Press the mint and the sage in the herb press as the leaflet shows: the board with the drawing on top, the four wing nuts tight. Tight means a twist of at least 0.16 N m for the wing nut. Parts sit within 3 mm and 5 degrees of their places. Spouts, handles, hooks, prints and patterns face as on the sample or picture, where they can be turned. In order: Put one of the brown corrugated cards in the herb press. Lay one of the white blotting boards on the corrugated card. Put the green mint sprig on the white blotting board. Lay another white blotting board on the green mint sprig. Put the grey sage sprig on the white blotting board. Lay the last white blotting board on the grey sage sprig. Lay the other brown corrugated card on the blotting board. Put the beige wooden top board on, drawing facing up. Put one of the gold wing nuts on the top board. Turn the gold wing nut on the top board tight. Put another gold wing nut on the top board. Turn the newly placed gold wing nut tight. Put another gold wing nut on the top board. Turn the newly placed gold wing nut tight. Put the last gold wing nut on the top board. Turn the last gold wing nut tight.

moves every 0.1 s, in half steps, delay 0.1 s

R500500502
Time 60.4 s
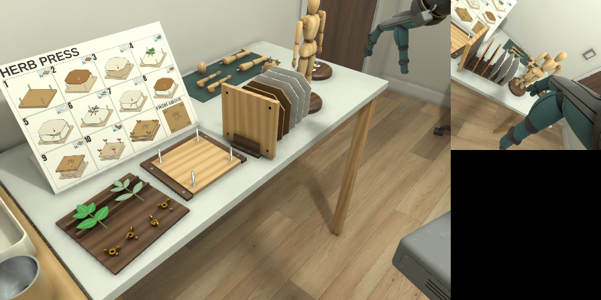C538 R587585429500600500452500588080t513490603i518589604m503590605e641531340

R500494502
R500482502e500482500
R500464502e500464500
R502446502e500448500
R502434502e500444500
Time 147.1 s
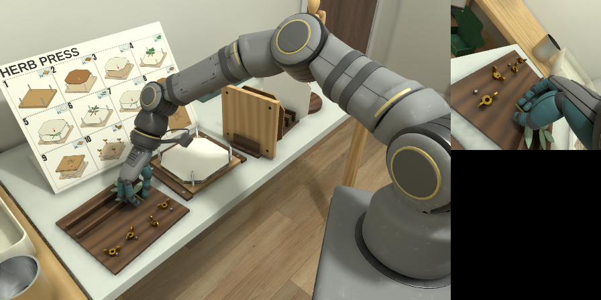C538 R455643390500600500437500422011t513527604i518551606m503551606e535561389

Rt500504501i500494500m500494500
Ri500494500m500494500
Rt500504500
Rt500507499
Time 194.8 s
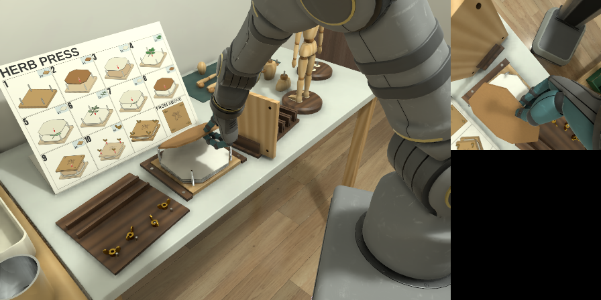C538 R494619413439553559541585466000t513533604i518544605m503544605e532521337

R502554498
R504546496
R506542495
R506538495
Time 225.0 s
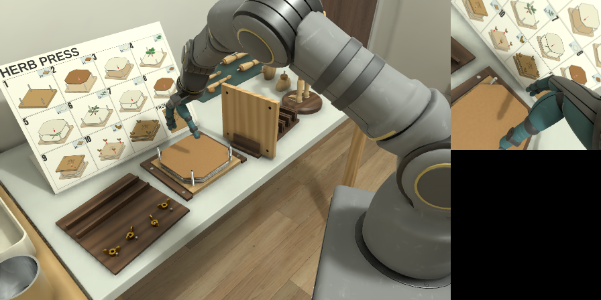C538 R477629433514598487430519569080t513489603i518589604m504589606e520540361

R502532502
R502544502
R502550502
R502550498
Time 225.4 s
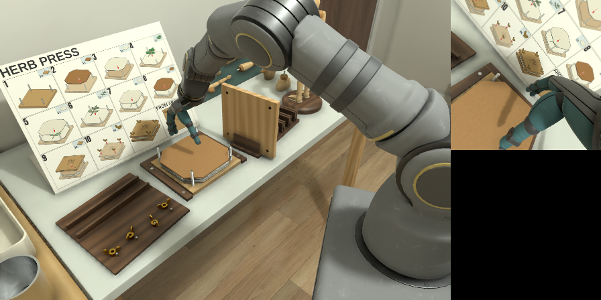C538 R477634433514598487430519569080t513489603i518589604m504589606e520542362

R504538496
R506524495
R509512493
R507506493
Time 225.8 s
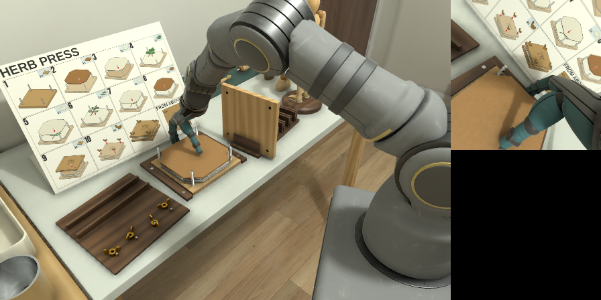C538 R478641432514598487430519569080t513489603i518589604m504589606e519545364

hold
R502500498
hold
hold
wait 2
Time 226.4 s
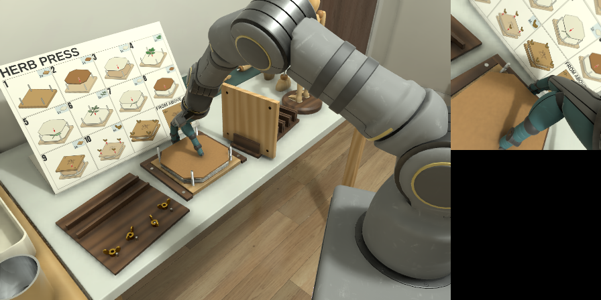C538 R478641431514598487430519569080t513489603i518589604m504589606e520544364

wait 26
R502498498
hold
R502500498
hold
R502500500
hold
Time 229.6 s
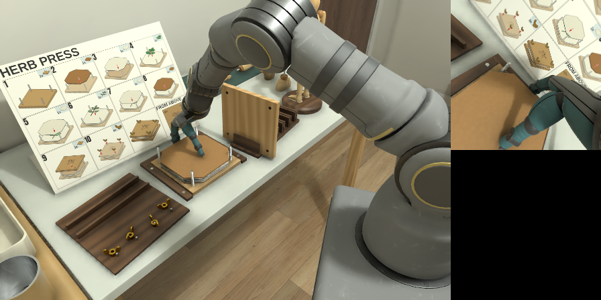C538 R479641431514598487430519569080t513489603i518589604m504589606e520544364

hold
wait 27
R496496504
R494488505
R494470505498498500500
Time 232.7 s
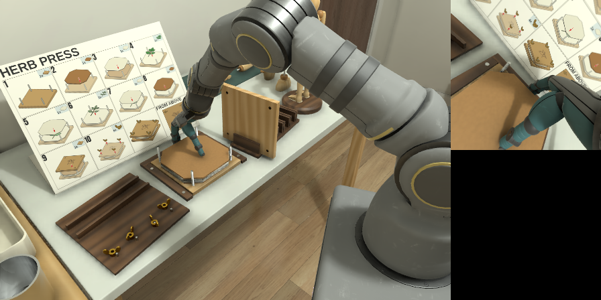C538 R479641431514598487430519569080t513489603i518589604m504589606e520544364

R500448504500496500500
R514428495500484502500
R533414485502472504500
R558404473503452506500e575410490
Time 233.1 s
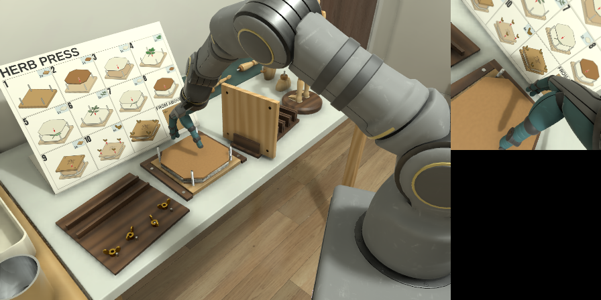C538 R478634432514598487428519567080t513489603i518589604m504589606e521541363

R576398460505434508500e593404488
R590394453505422510500e606408485
R595394450505418512500e606420479
R592400454505420512500
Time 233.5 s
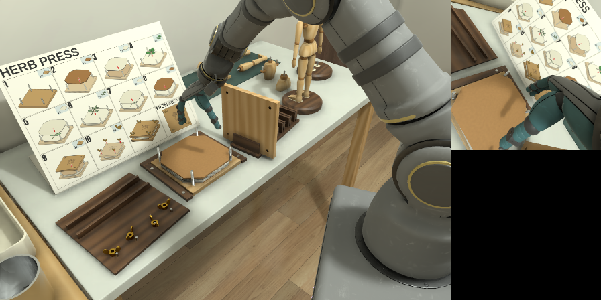C538 R489618427513599494410514542080t513489603i518589604m504589606e535526361

R582412459505428510500
R563432467503444506500
R544454478502462504500
R525474486500478502500
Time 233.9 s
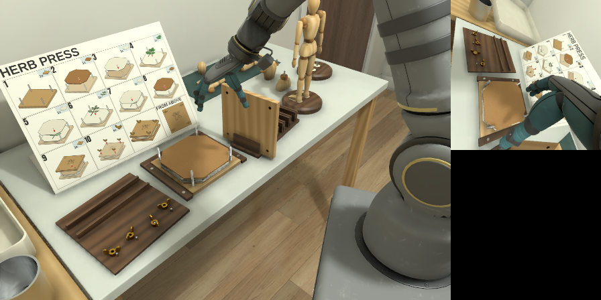C538 R502603420507600502400507503080t513489603i518589604m504589606e549517357

hold
hold
hold
hold
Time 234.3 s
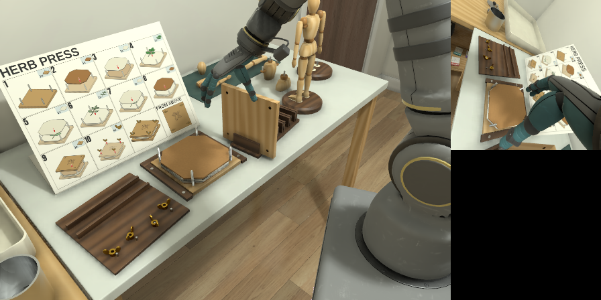C538 R506600418506600503400506494080t513489603i518589604m504589606e551515356

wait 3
B503499500
B514495498
B529490496
B538487495
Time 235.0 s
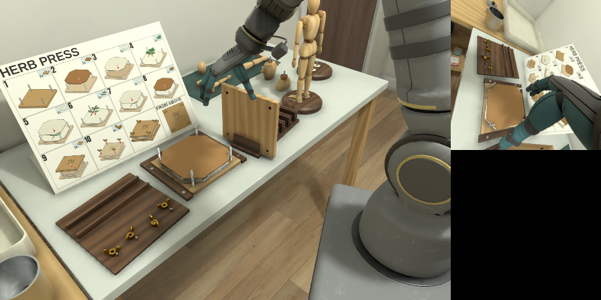C538 R504600420506600503400506494080t513489603i518589604m504589606e549515358

B537487496
B526491497
B511496498
hold
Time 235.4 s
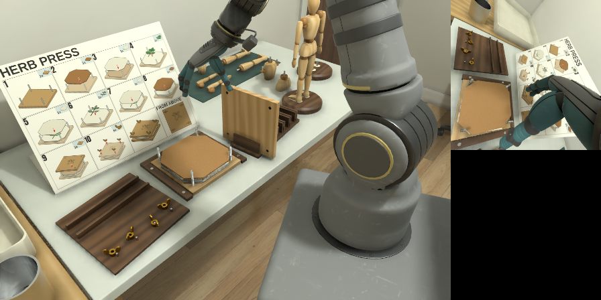C538 R492601431507600502400507495080t513489603i518589604m504589606e538515368

hold
hold
hold
hold
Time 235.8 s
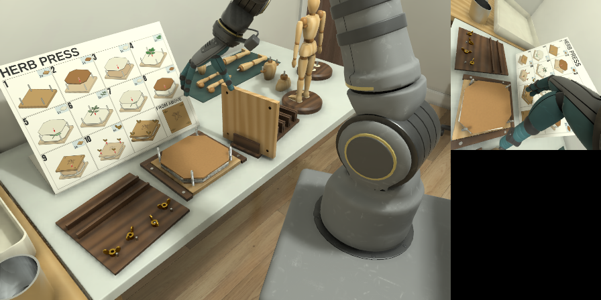C538 R493600431506600502400506495080t513489603i518589604m504589606e538515368

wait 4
R504498500500496500500t500508501i500492501m500496499
R510498501500490502500t500514501i500486501m500491499
R520494504502480502500t500515501i500485501m500488500
R532492505504472504500t500513500i500487500m500487500
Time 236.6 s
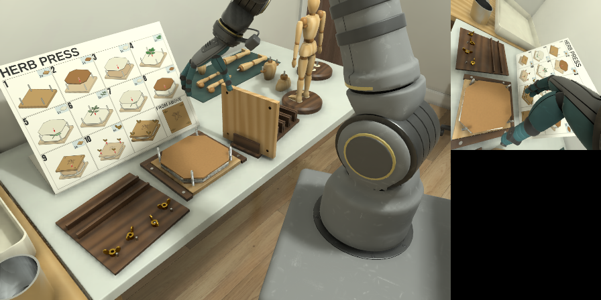C538 R494600431506600503400506493074t513496604i517581605m504585605e538515368

R544490506504460504500t500513500i500488500m500487500
R552488506503452506500t500513500i500488500m500488500
R558486507503448506500t500512500i500490500m500488500
R560486507505446506500t500504500i500495500m500489500
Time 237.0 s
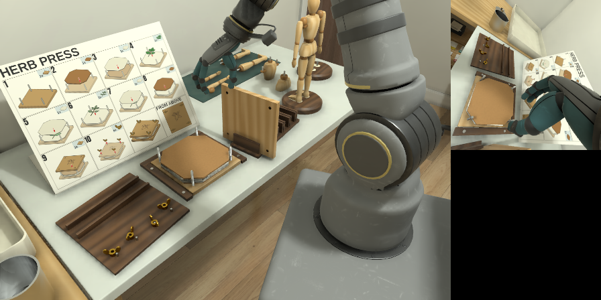C538 R500599431503600505404504474042t513512605i517565605m504569605e539516371

R562486507505444506500t500503500i500497500m500495500
R559488509505444506500t500499500i500499500m500501500
R557492513503446506500t500505499i500496499m499500500
R553498514503450506500t500501500i500499500m500498500
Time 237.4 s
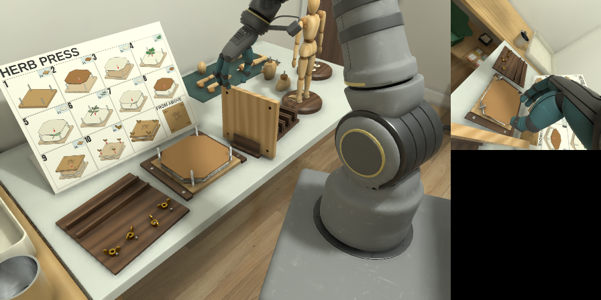C538 R510596433496600508416502446029t513518605i517559605m504561605e541517375

R545504518503458506500t500504500i500498500m500498500
R537510519504466504500t501509498i500495499m500497499
R525512518502476502500t500500501i500501500m500499500
R515510513502484502500t500497500
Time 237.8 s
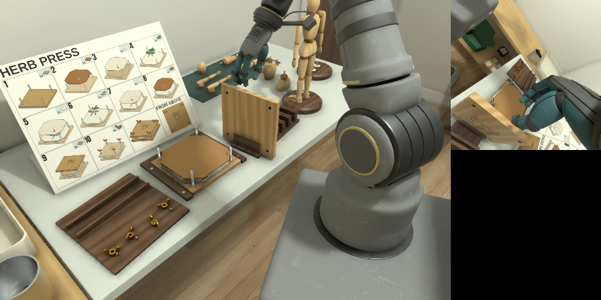C538 R517597435490599509432500426022t513523604i517556605m504559605e541520380

R507506509500490500500
hold
hold
R500500500500500500500
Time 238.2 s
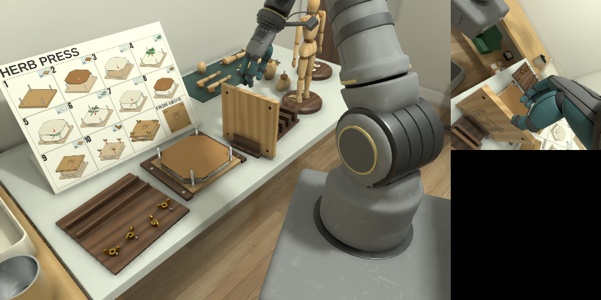C538 R519598437489599509438500421026t513520604i517558605m504559605e541522383

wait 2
R498502500
R498508500
R498516500
R498526502
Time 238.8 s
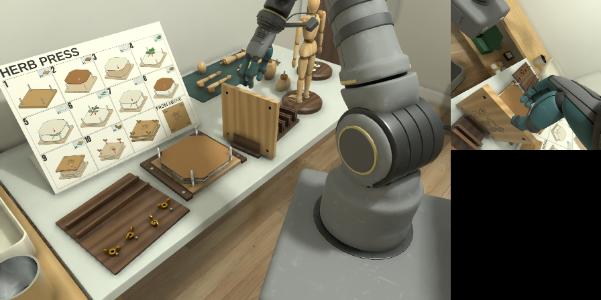C538 R519599437489599509438500421026t513520604i517558605m504559605e541523383

R498534502
R496540502500502502500
R496538502
R496532502
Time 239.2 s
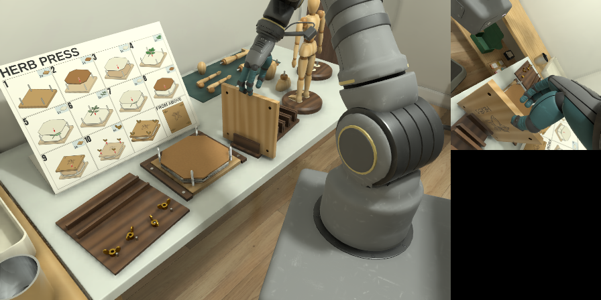C538 R519604437489599508438500422026t513520604i517558605m504559605e540524385

R498524500502500500500
R498516500
hold
hold
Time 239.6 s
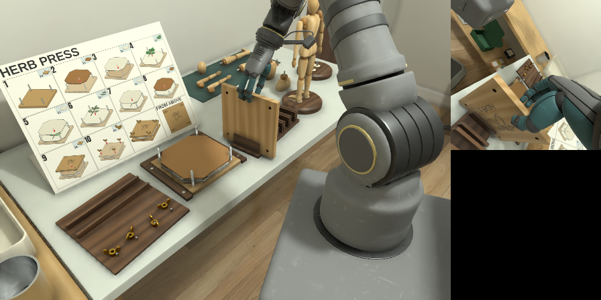C538 R519608437488599509438500422026t513520604i517558605m504559605e540525386

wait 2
Rt500504500i500496500m500496500
hold
Rt500504500i500496500m500495500
Rt500504500i500496500m500495500
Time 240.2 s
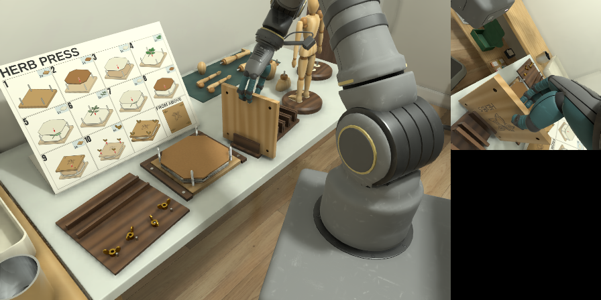C538 R519609437488599509438500422021t513522604i517556605m504556605e540525386

Ri500496500m500495500
Rt500503500i500496500m500495500
Rt500503500i500496500m500495500
Rt500503500i500496500m500495500
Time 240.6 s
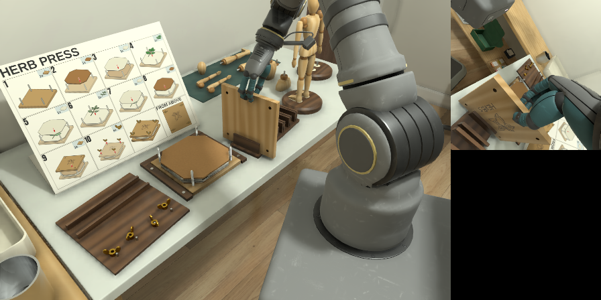C538 R519608437488599509438500422012t513526604i517551605m504550605e540525386

Rt500499500i500495500m500500499
Ri500495500m500501500
Rt500507498i500497499m500497499
Rt501515496i500494497m500494498
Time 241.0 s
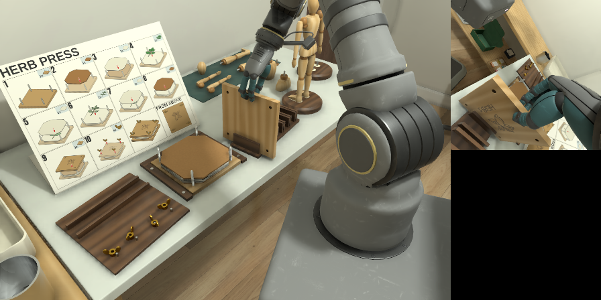C538 R519608437488599509438500422010t513525605i517547606m503549605e540525386

Rt502520493i499491495m500493497
Rt502518494
Ri499490496
Rm501493497
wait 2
R500494502
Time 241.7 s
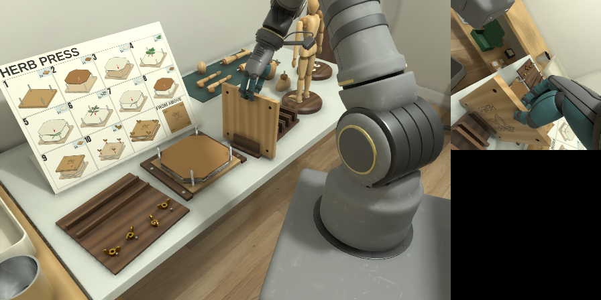C538 R519609437488599509438500422007t513528604i517547605m504547605e540525386

R500488502
R500476502
R500462500
R498450500
